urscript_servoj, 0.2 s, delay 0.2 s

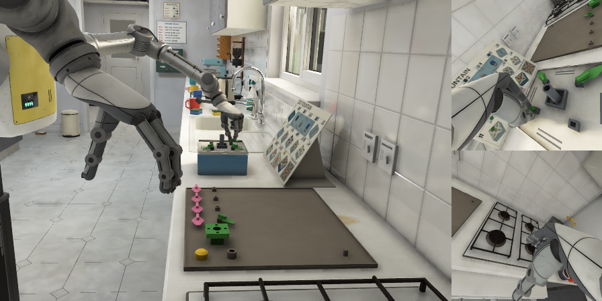R joints 66 108 -70 101 -88 48 -155, 547 -525 302, 0 0 -100, 98 -18 0, 104, tips 9 -10 133, 25 112 135, 6 113 135, -11 113 131. L joints 67 88 -91 90 126 -23 -42, 634 545 117, 11 2 -99, -83 54 -8, 0, tips 17 -38 134, 18 -61 136, 7 -49 68, -11 -47 60. Torso joints 850. Base. Camera 712 -1043 479, -6 97 -25, 100 7 3
servoj([1.1489, 1.8904, -1.2200, 1.7625, -1.5385, 0.8428, -2.7063]) # right
rq_move(0) # right
set_thumb([0.009, -0.010, 0.133]) # right
set_index([0.025, 0.112, 0.135]) # right
set_middle([0.006, 0.113, 0.135]) # right
set_ring([-0.011, 0.113, 0.131]) # right
servoj([1.1737, 1.5413, -1.5926, 1.5738, 2.2005, -0.4083, -0.7280]) # left
rq_move(255) # left
set_thumb([0.017, -0.038, 0.134]) # left
set_index([0.018, -0.061, 0.136]) # left
set_middle([0.007, -0.049, 0.068]) # left
set_ring([-0.011, -0.047, 0.060]) # left
set_torso([0.850])
set_base([0.000, 0.000, 0.0000])

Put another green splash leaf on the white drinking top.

servoj([1.1486, 1.8916, -1.2202, 1.7634, -1.5380, 0.8420, -2.7065]) # right
set_middle([0.007, 0.113, 0.135]) # right
servoj([1.1889, 1.5519, -1.5951, 1.5857, 2.1883, -0.4165, -0.7092]) # left
rq_move(220) # left
set_thumb([0.015, -0.029, 0.134]) # left
set_index([0.017, -0.072, 0.135]) # left
set_middle([0.007, -0.048, 0.072]) # left
set_ring([-0.011, -0.045, 0.065]) # left
set_base([0.000, 0.000, -0.0001])
